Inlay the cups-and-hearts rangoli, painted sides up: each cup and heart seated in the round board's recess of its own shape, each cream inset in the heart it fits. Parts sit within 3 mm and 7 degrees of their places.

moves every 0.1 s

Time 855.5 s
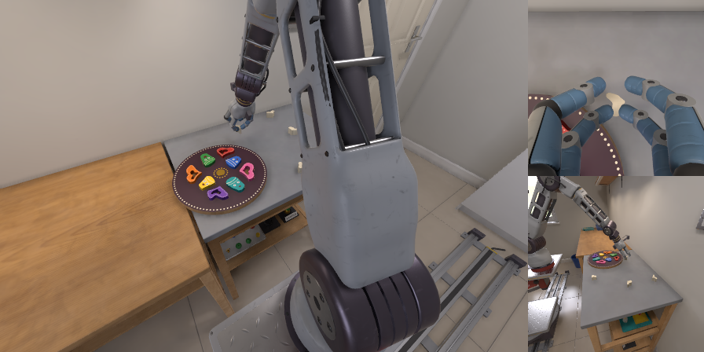C546 R466603425472586543583499556019t518482646i518517647m482510647r482489647e504488332

R493500449499485500500
R492500449499485500500
R491500449500484500500
R492501448500484500500
R492500448499484500500
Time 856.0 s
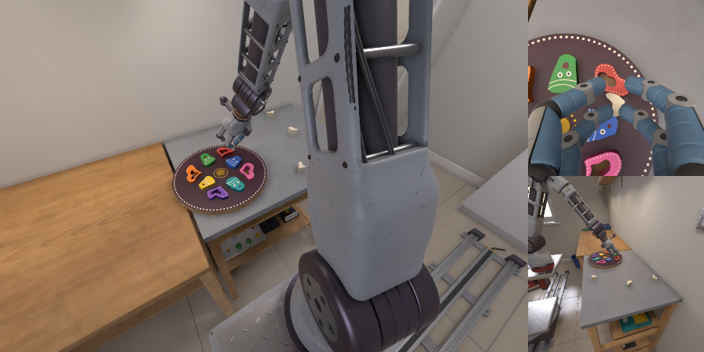C546 R461603397461586534564499577019t518482646i518517647m482510647r482489647e506479319

R492500449499484500500
R492500449499484500500
R492501448500484500500
R492501448500485501500
R492502449499486500500
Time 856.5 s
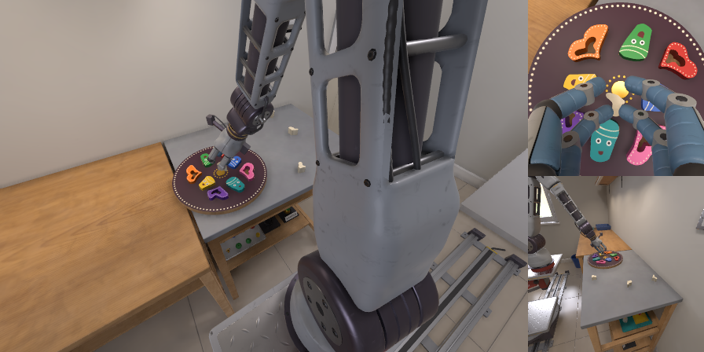C546 R456603369453585522540498592019t518482646i518517647m482510647r482489647e508473307

R492503450499488500500
R494506458499493500500
R496509469499497500500
R498509482
R499508491
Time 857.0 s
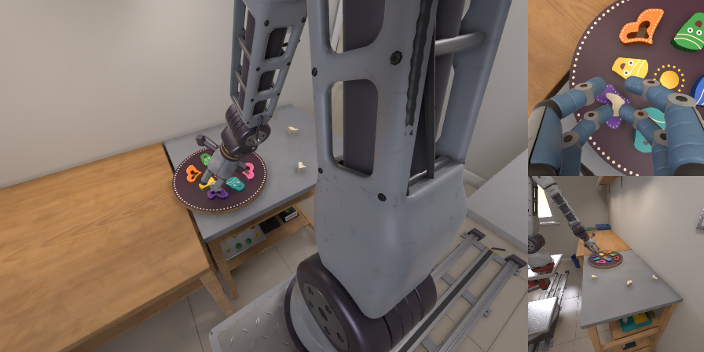C546 R454607351451586517532499595019t518482646i518517647m482510647r482489647e507471300

hold
hold
hold
R500501500
R500502500
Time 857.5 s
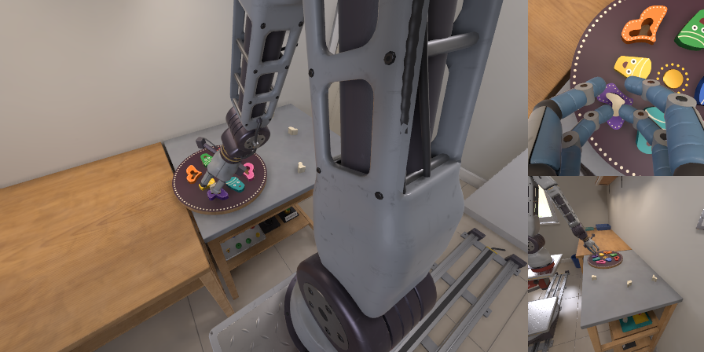C546 R454608351451586517531499595019t518482646i518517647m482510647r482489647e506471301

R500502501501500500500
R500502501
R500502500
R500503500
R500504500
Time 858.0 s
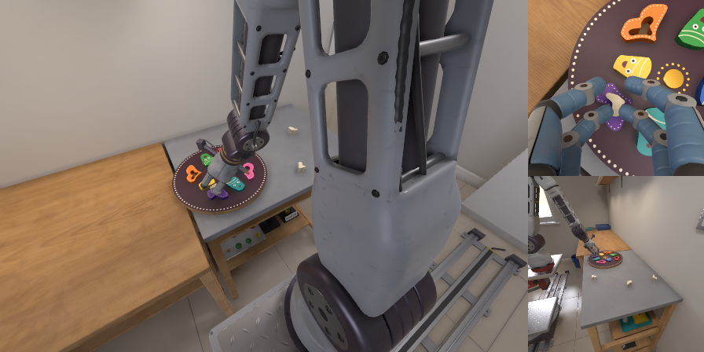C546 R453609351451586518532498595019t518482646i518517647m482510647r482489647e505472302

R500505500
hold
R500501500
hold
hold
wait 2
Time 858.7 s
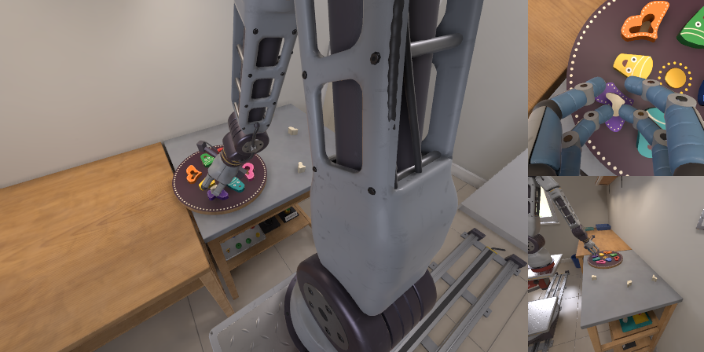C546 R453610351451585518531498595019t518482646i518517647m482510647r482489647e505472304

R498499500
R497499500500501501500
R498500501
hold
hold
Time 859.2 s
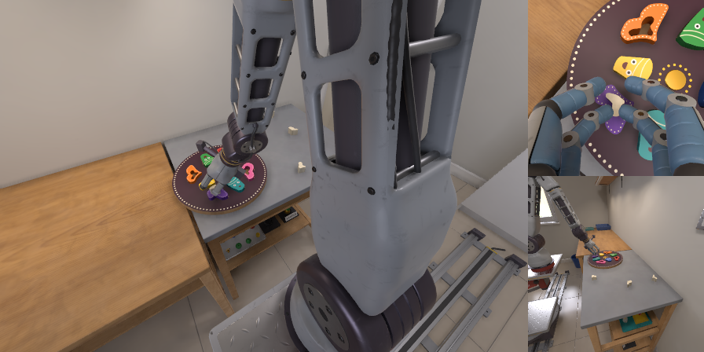C546 R453610352451585518532499595019t518482646i518517647m482510647r482489647e504473304

hold
hold
R500502500
R500504500
hold
hold
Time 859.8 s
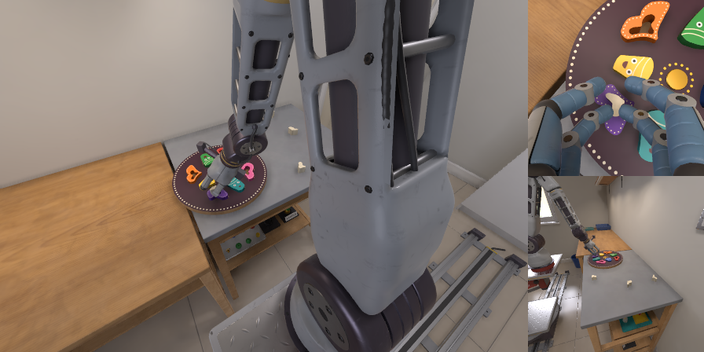C546 R453611352451585518532499595019t518482646i518517647m482510647r482489647e504473305

hold
R501502500
R501503500
R501504500
R501503499
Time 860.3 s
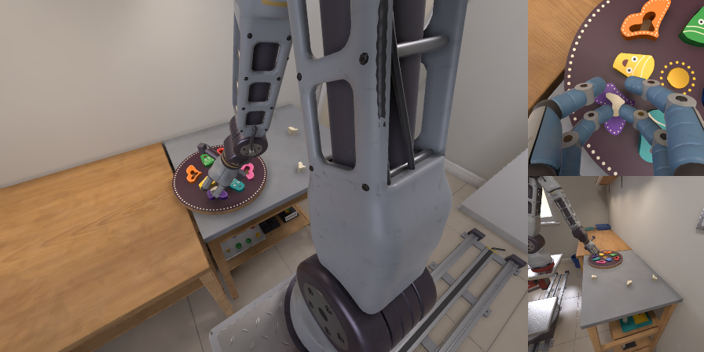C546 R453612352451585518532499595019t518482646i518517647m482510647r482489647e503473306

hold
hold
hold
Rm500511500r500489500
Rm500509499r500491499
Rm500509498r500491498
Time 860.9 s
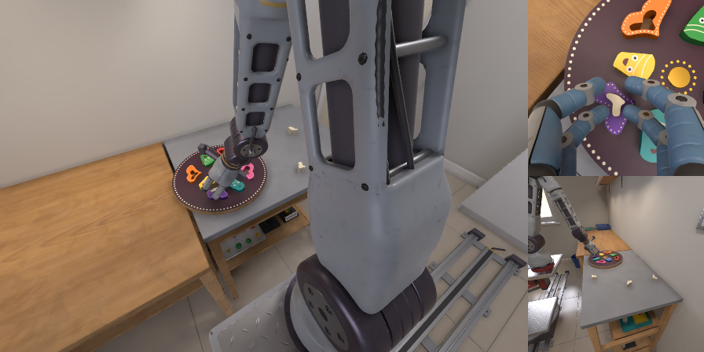C546 R453612351451585518532499595019t518482646i518517647m482517646r482482646e503474306

Rm500505500r500496500
Rm500501501r500500501
Rm500499501
Rr500502500
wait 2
R500494501501500500500t500496500i500504500m500503500r500497500
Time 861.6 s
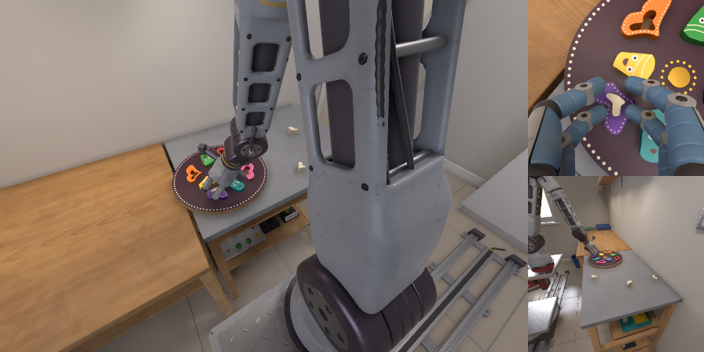C546 R453612351451585518532499595020t518482646i518517647m482518647r482482647e503474306

R502488502502501501500i500505500m500504500r500496500
R508485509503503502500
R515486519503506502500
R522490530500509503500
R527494538498512503500
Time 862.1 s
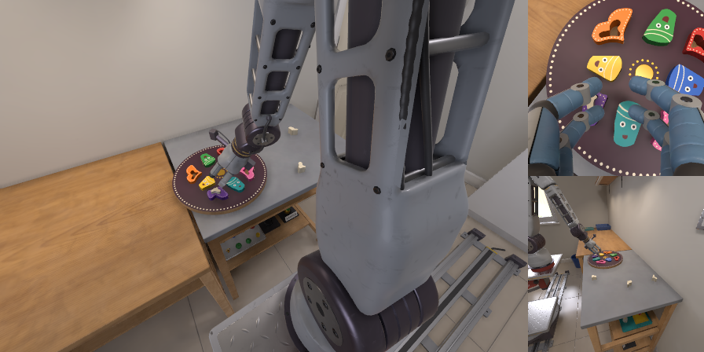C546 R461606361450582526542498591028t518478646i518522647m482522647r482478647e509471303

R530498542497512502500
R530499542496511502500
R531500543496511501500
R531500543496511501500
R530500543496510501500
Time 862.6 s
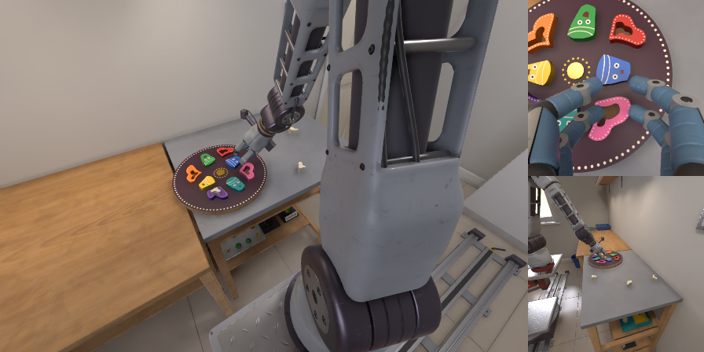C546 R478605384453583529560506580028t518478646i518522647m482522647r482478647e516475313

R530500543497509500500
R530500542497508499500
R530500543497507498500
R530500543498507498500
R530500543498507498500
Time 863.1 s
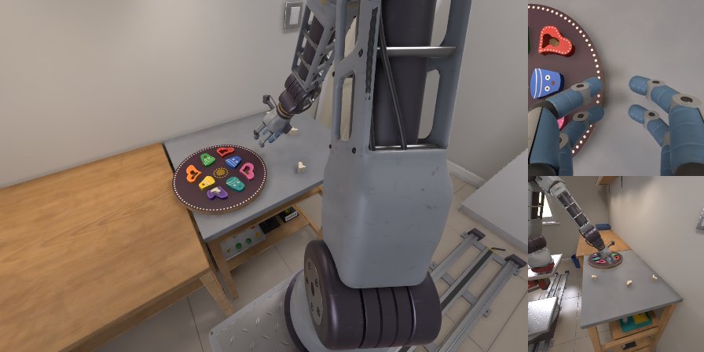C546 R494605407458586530570509571028t518478646i518522647m482522647r482478647e522481325

R530500543498507497500
R530501543498507496500
R530500542499507495500
R530500542499507494500
R530500542500507494500
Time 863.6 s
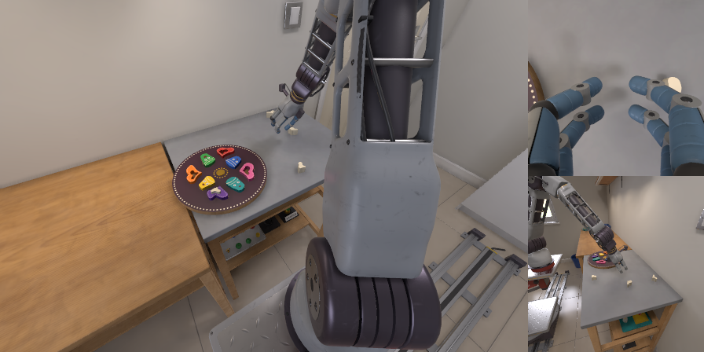C546 R512606430470590531579506561028t518478646i518522647m482522647r482478647e527489336

R529502542501507494500
R525502536502505496500
R520503528502504498500
R514504519502503499500
R509505512
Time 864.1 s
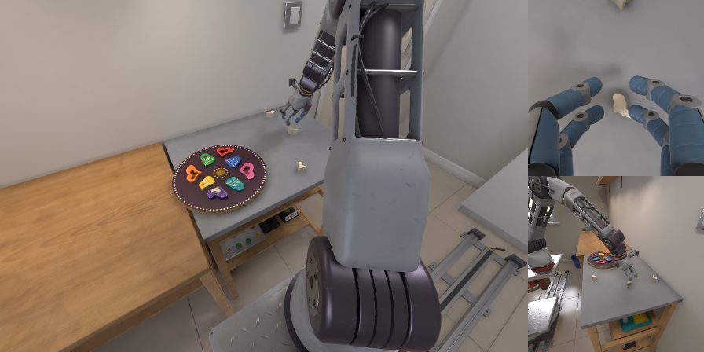C546 R523607445477591535584500554028t518478646i518522647m482522647r482478647e531497345

R504504505
hold
hold
R500506500500499500500
R500513500500497500500
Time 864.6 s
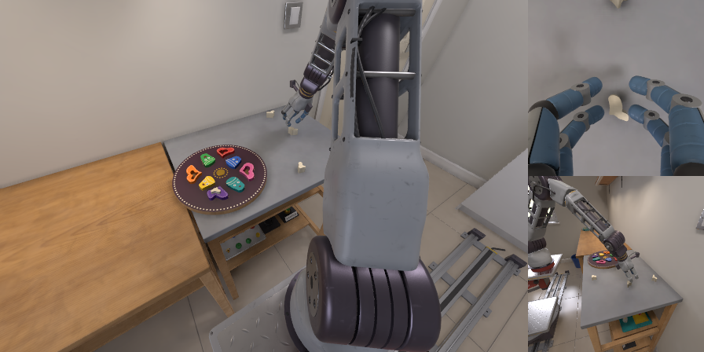C546 R524610446477591535583500555028t518478646i518522647m482522647r482478647e531499347

R500517500
R500516499
R500513499
R500508500
hold
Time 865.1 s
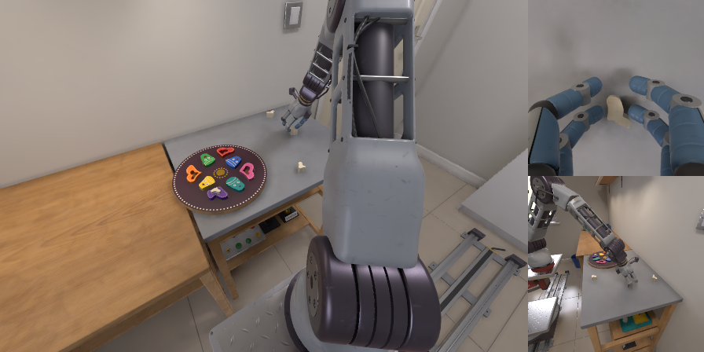C546 R524616446476591535583500556028t518478646i518522647m482522647r482478647e532502350

hold
hold
Rm500492500r500508500
hold
hold
hold
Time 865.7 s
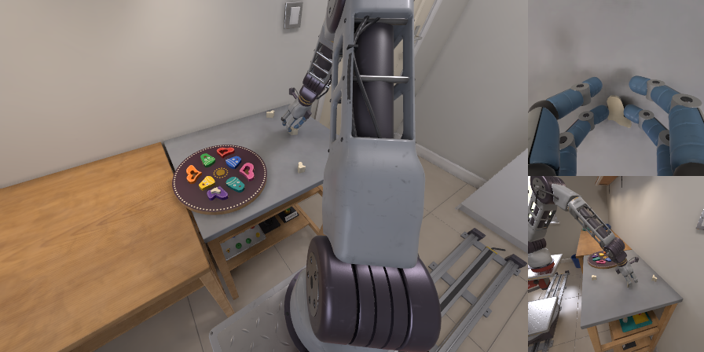C546 R524616446476591535583500556028t518478646i518522647m482516647r482484647e532502350

Rm500497499r500504499
Rm500495499r500505499
Rm500494498r500506498
Rm500492498r500507498
Rm500492497r500508497
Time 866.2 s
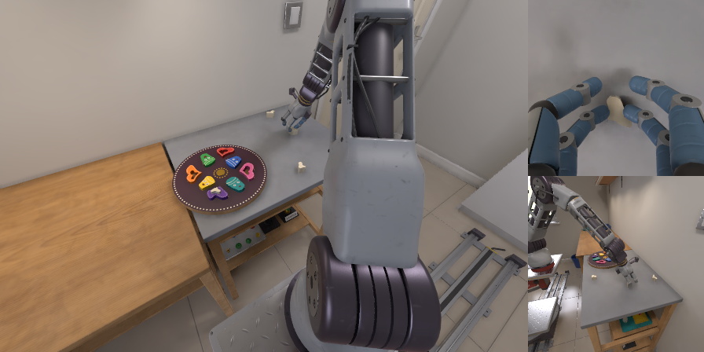C546 R524616446476591535583500556028t518478646i518522647m482515647r482484647e532502350

Rm500491496r500509497
hold
hold
R500494500501499500500
R499487499502500500500
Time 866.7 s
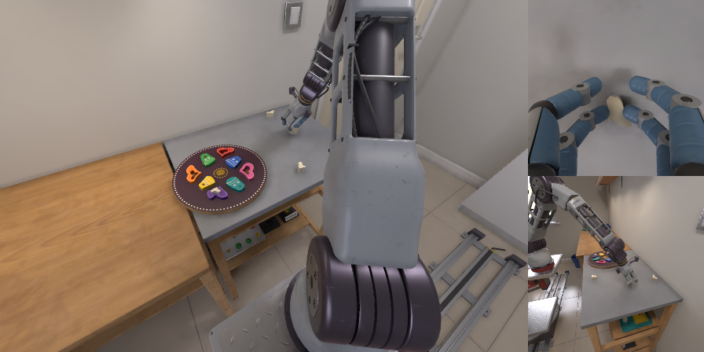C546 R524614446476590535582499557028t518478646i518522647m482515646r482484647e532502349

R496479494503502501500
R492474487504506503500
R485475475504514506500
R478482464504521509500
R473490458503525510500
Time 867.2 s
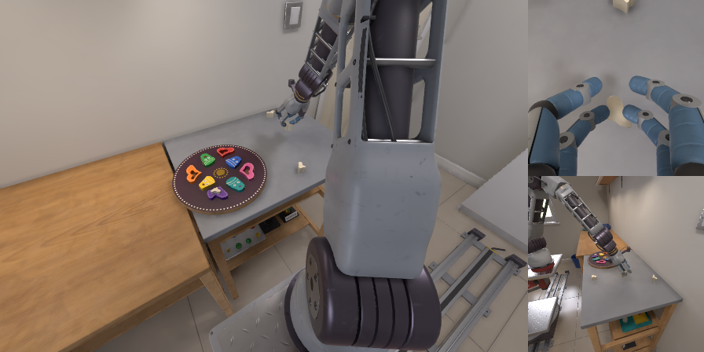C546 R515603434477585548593505536028t518478646i518522647m482515646r482484647e528489336

R471497455502526508500
R470500454500525505500
R471500454499524503500
R471501456498523501500
R471502457497521499500
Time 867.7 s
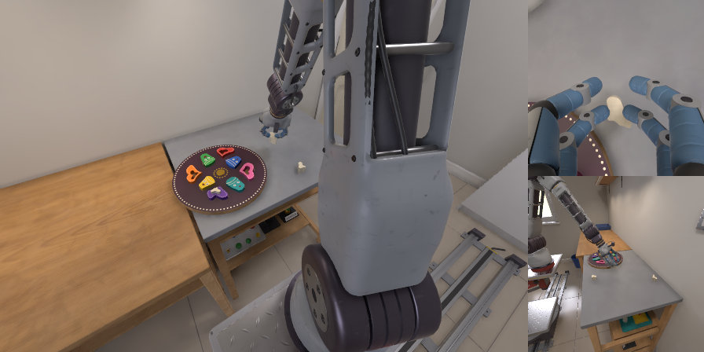C546 R500603411494583555599513492028t518478646i518522647m482515646r482484647e516478320

R471502457496520498500
R469502453494521498500
R468502454493520498500
R469504457492519498500
R471505462493513498500
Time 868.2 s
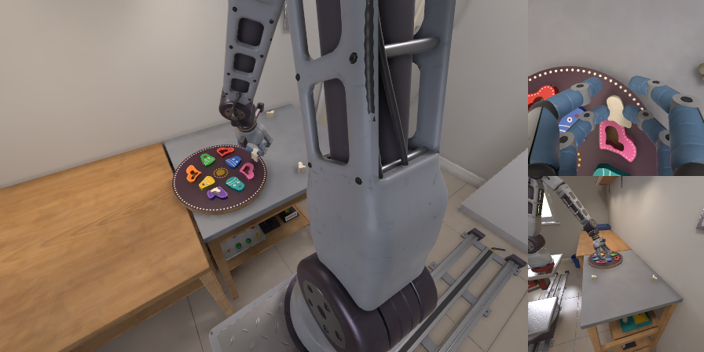C546 R484604388515588544590507457028t518478646i518522647m482515646r482484647e504475309

R476506470494506498500
R485508481495501498500
R491510490496499499500
R496507496498499499500
hold
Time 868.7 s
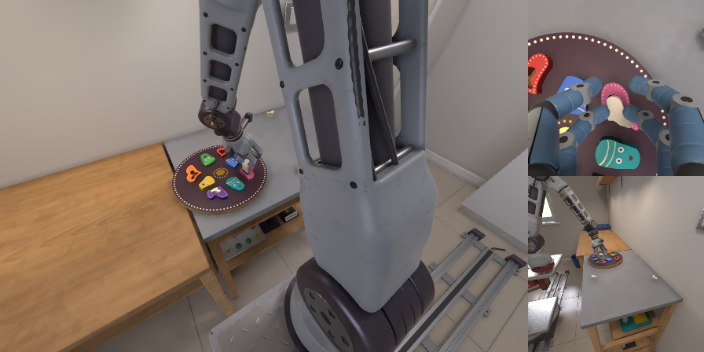C546 R478608380518590539589501455028t518478646i518522647m482515646r482484647e498476308

hold
R500501501500499502500
R500502501500499503500
R500503500500499503500
R500503500500499502500
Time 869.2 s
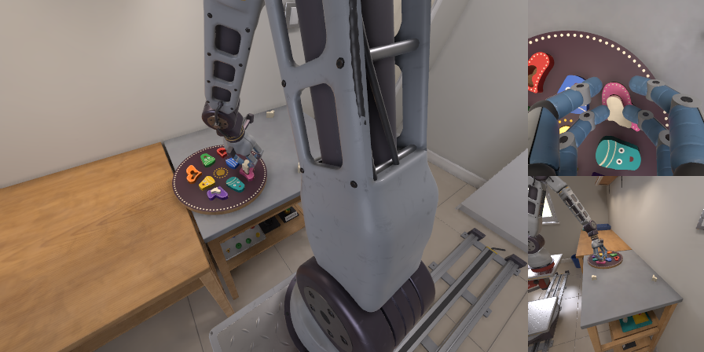C546 R478609380514591539590504456028t518478646i518522647m482515646r482484647e499476309

R500503500
R501503500
R500504500
R500504500
R500503500
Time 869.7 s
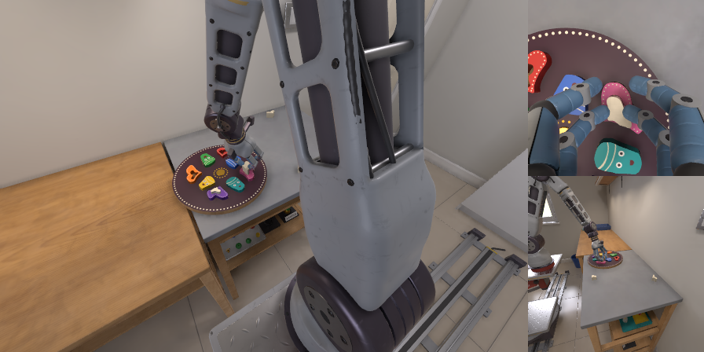C546 R478610380514591539590505457028t518478646i518522647m482515646r482484647e498477310

hold
hold
hold
R500503500
R500506500
R500506500
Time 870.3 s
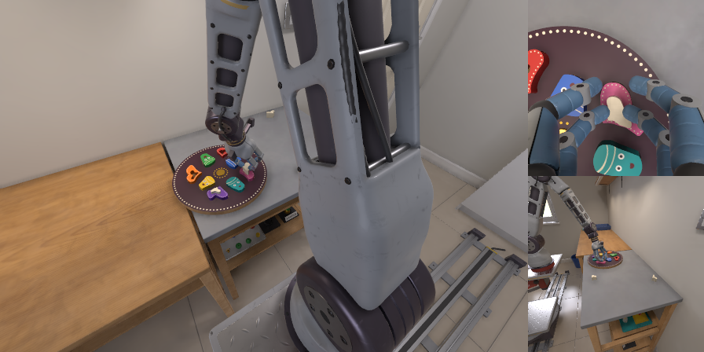C546 R478612380514591539590505457028t518478646i518522647m482515646r482484647e498477311

R500505500
hold
hold
hold
Rm500511500r500489500
Rm500511499r500489499
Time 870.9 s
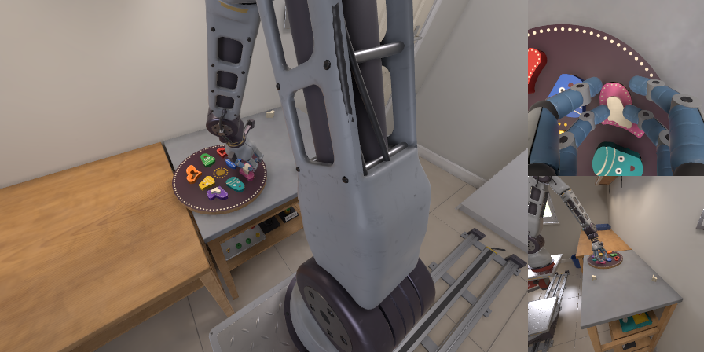C546 R478613380514591539590505457028t518478646i518522647m482516646r482484647e497478312

hold
Rm500505500r500495500
Rm500500501r500501501
Rm500498501
Rr500503500
hold
Rm500499500
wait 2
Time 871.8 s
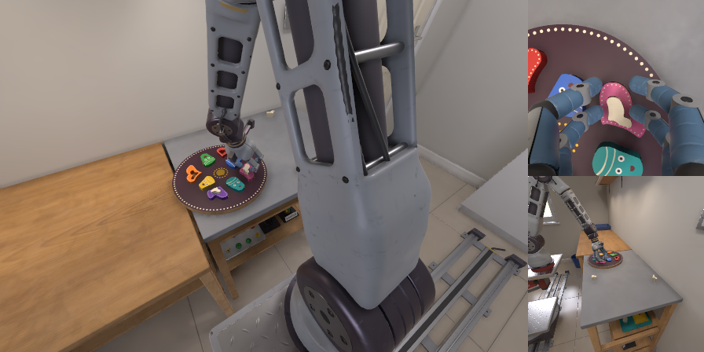C546 R478613380514591539590505457028t518478646i518522647m482523646r482477647e497478312

R500494500501500501500t500499500i500501500
R502489500502500501500
R510486500503497501500
R519486502503492501500
R526489503502484500500
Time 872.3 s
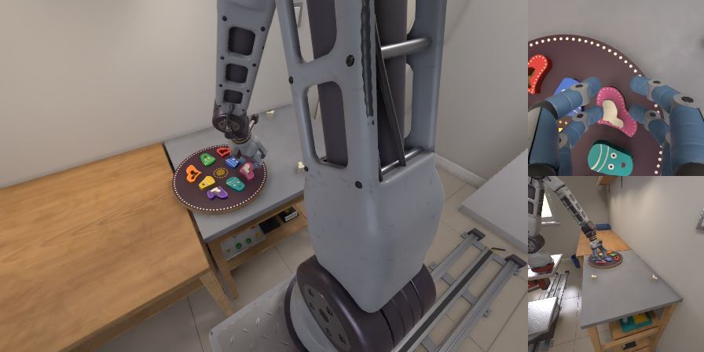C546 R482608380510590543592508462030t518477646i518523647m482523646r482477647e502474307

R529494504501477498500
R531497504501475498500
R531498504501474498500
R532499503500474498500
R532500503500474498500
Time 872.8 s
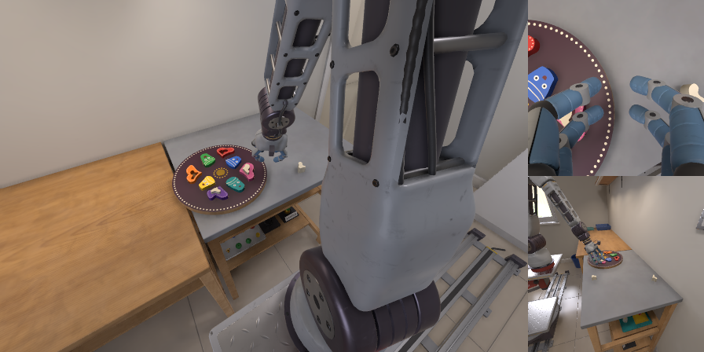C546 R498606382493589545600504507030t518477646i518523647m482523646r482477647e515471304

R532500503500474498500
R532500503500474498500
R532500503500474498500
R532502503500474498500
R530503503500479498500
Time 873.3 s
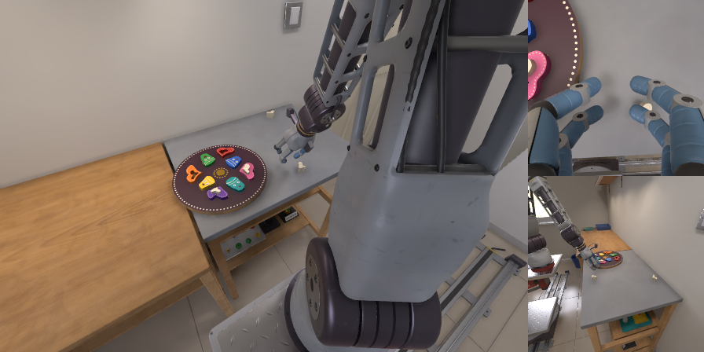C546 R515606383476589538585500553030t518477646i518523647m482523646r482477647e527472307

R526504502499486498500
R519504502499494499500
R512505501
R506504501499501500500
hold
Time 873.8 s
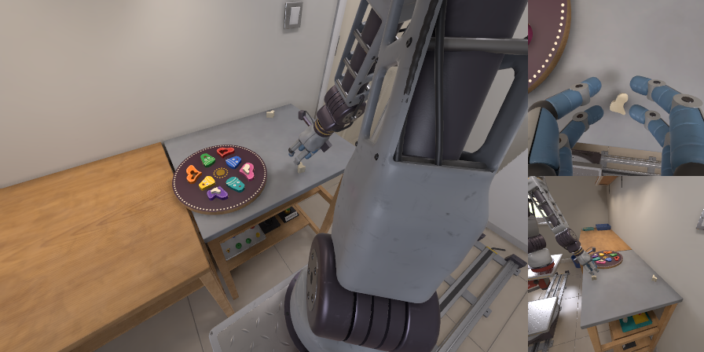C546 R524608384473590534578500563030t518477646i518523647m482523646r482477647e532474311

hold
hold
R500506499500499500500
R500513499500498500500
R500517500
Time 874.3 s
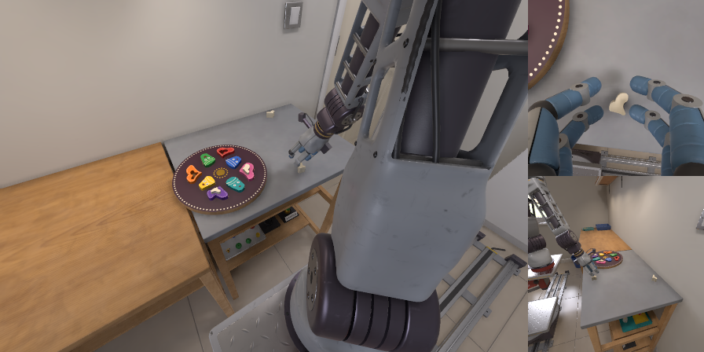C546 R524611384473590533577500564030t518477646i518523647m482523646r482477647e532475313

R500517500500499500500
R500513499
R501508499
hold
R500501500
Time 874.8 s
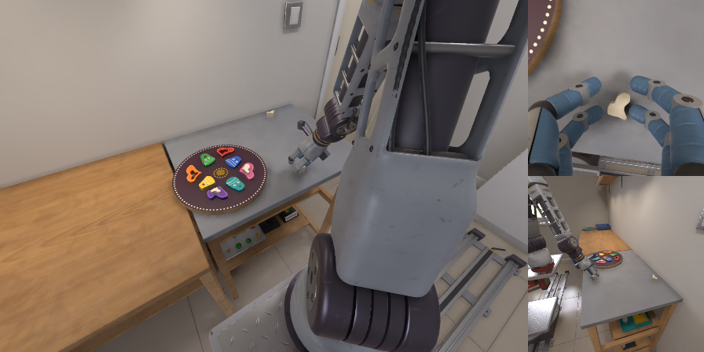C546 R524617384472590533576500565030t518477646i518523647m482523646r482477647e533478319

hold
hold
Rm500493500r500507500
hold
hold
hold
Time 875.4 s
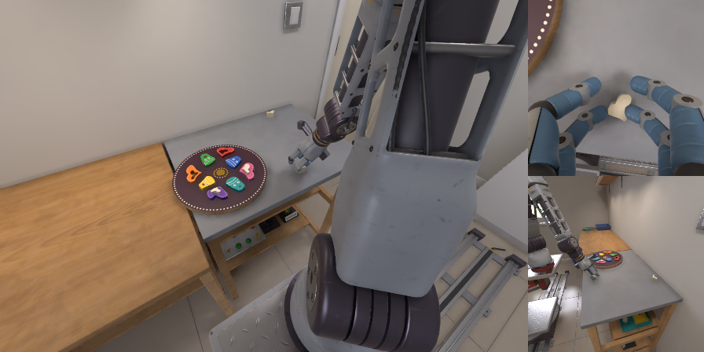C546 R524617384472590533576500565030t518477646i518523647m482517647r482482647e533478319

Rm500498500r500502500
Rm500497500r500503499
Rm500496500r500504499
Rm500495499r500505499
Rr500506499
Rm500495498r500506498
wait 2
R500495500501500500500
R499487500503500499500
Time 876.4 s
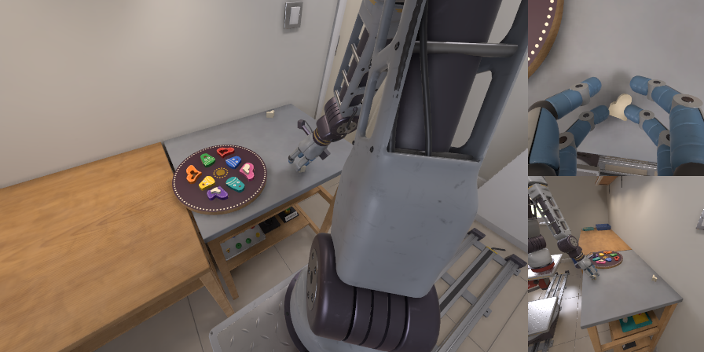C546 R524615384473590534576499565030t518477646i518523647m482517647r482484647e533477318

R494479501505501499500
R486475503505503498500
R472477507505509498500
R459482511505516498500
R454490513503519498500
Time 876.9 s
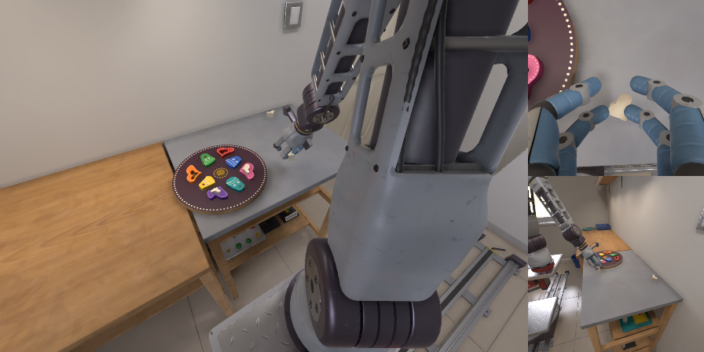C546 R511604388483587546586491550030t518477646i518523647m482517647r482484647e525472307

R453496514501520499500
R450499515501521500500
R448499516501523501500
R448499516500525502500
R449499515500526502500
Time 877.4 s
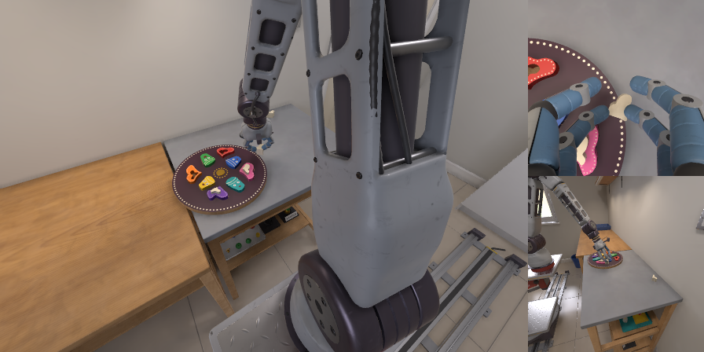C546 R484604396502587549599492510030t518477646i518523647m482517647r482484647e508475311

R451500514500527503500
R453500514499527504500
R455501513498527506500
R457502512498525506500
R462505510498518504500
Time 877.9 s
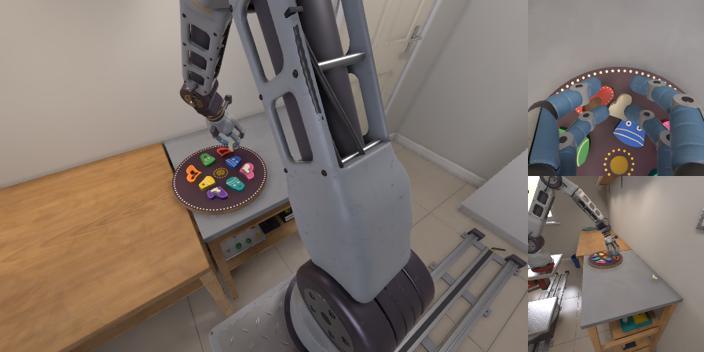C546 R460604403516589542593500463030t518477646i518523647m482517647r482484647e491484319

R468507509499510503500
R479508506
R488508504
R495505502500499500500
hold
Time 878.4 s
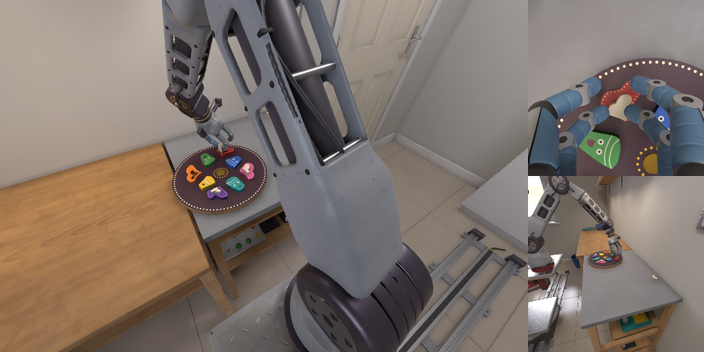C546 R452608406517590540591501458030t518477646i518523647m482517647r482484647e483489324

hold
hold
R500501500
R500503500500501500500
R500504500
R500504500
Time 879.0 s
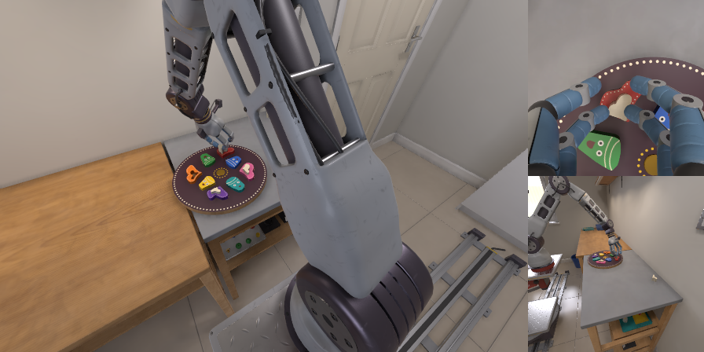C546 R452609406517590540590502457030t518477646i518523647m482517647r482484647e483490324

R500504500
R500504500
R500503500
hold
hold
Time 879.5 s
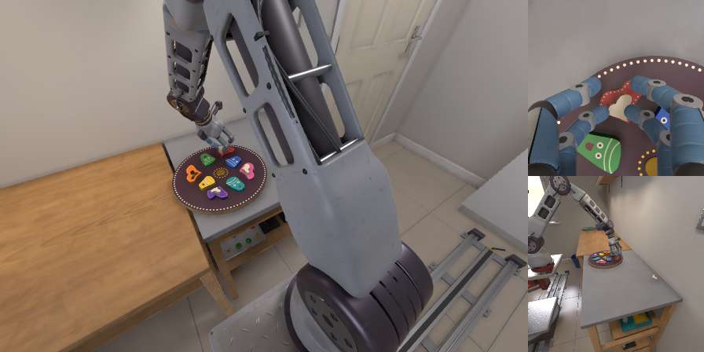C546 R452610406517590540590502457030t518477646i518523647m482517647r482484647e483491325

R500500500500500499500
hold
hold
R500503500
R500506500
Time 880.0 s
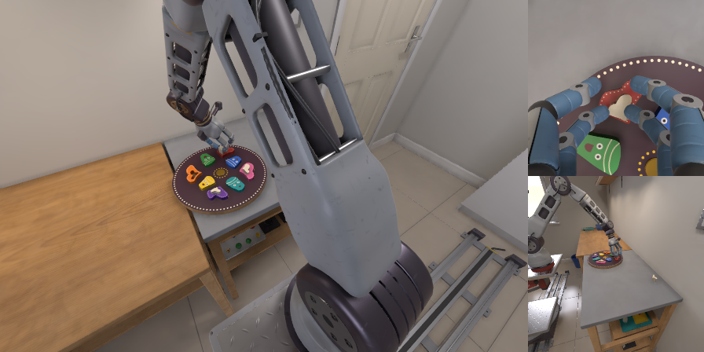C546 R452611406518590540590501457030t518477646i518523647m482517647r482484647e482491325

R500506500
R500504500
R500503500
hold
hold
hold
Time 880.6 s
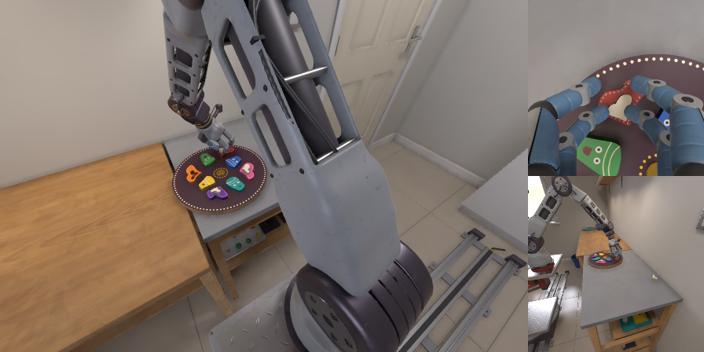C546 R452613406518590540590501457030t518477646i518523647m482517647r482484647e481492326

Rm500511500r500488500
Rm500511499r500490499
Rm500511499r500490499
Rm500504500r500495500
Rm500499501r500500501
hold
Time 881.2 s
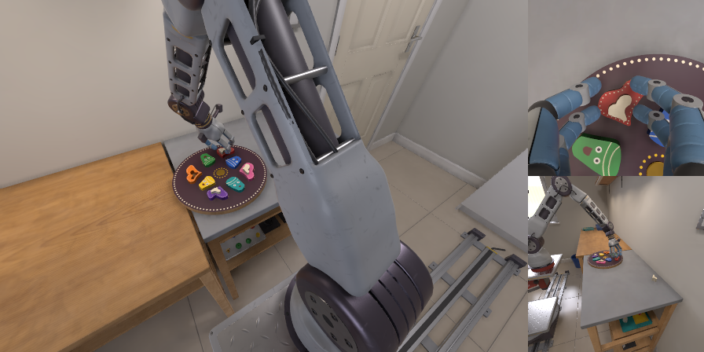C546 R452613406518590540590501457030t518477646i518523647m482527647r482473646e482492326

Rm500497500
hold
Rr500501500
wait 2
R500494501t500503500i500496500m500496500r500504500
R501488503t500503499i500494498m500495498r500506498
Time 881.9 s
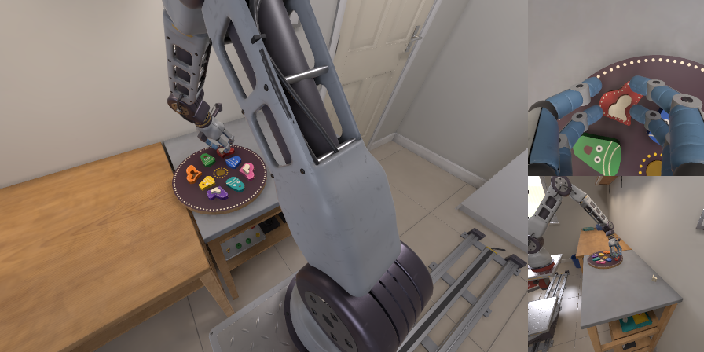C546 R452611406518590540590501457027t518478646i518522647m482523647r482477647e482492326

R506485511t500514495i500479492m500479492r500521492
R513487521501500500500t500501500i500499500m500498500r500502500
R521491532502500499500t500504499i500493498m500493498r500507498
R526495540503501498500t500494503i500509504m500508504r500492504
R528498543504501498500
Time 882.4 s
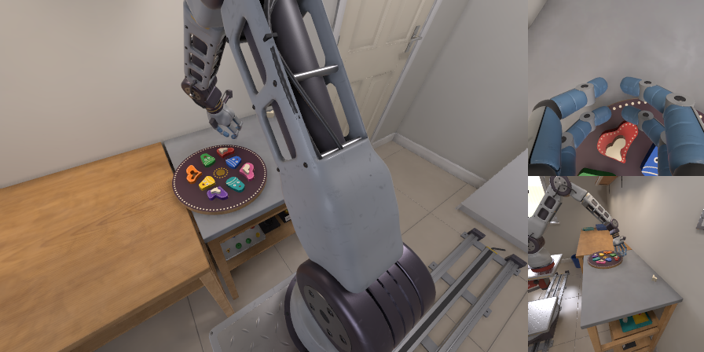C546 R462606421520588543590501457016t518483646i518514645m482515645r482485645e487492330

R528499544505500498500
R528500544505500498500
R528500544505501498500
R528500544505501498500i500501500
R528501544505500498500
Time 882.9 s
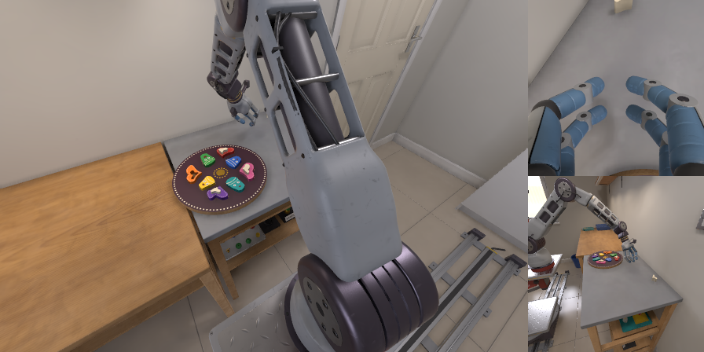C546 R477605445524584549590501456023t518480647i518519647m482519647r482481647e492500341

R528500544505500498500
R528500544505501498500
R528500543505501498500
R528500543505500497500
R528500544504500498500
